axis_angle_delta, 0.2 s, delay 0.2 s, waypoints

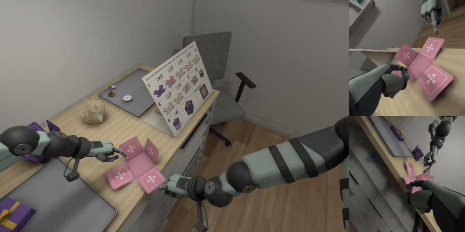R 333 33 28, 10 10 -99, 33 93 13, 0, tips 28 66 79, 24 92 102, 5 34 54, -8 31 49. L 402 279 69, 0 0 -100, -71 71 0, 0, tips 28 -65 79, 24 -92 102, 4 -34 54, -8 -31 50. Base. Camera 133 11 611, 69 8 -72, 12 -99 0

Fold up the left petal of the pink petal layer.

right position: 0.0 0.1 -0.1; thumb: 0.0 0.0 0.0; index: 0.0 -0.1 0.0; middle: 0.0 -0.1 0.0; ring: 0.0 0.0 0.1
left position: 0.0 0.0 -4.3; rotation: -0.80 0.60 -0.04 0.1; thumb: 0.0 0.0 0.1; index: 0.0 -0.1 0.0; middle: 0.0 0.0 0.0; ring: 0.0 0.0 0.0
base: 0.0 0.0 0.0
